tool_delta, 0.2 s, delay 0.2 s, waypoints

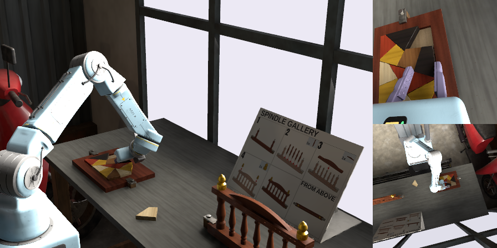R -221 802 1712, -44 65 62, 82 0 58, 45. Base. Camera 842, 0 36 93, 100 1 0

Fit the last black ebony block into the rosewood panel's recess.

R500500500501500500506 B500501500
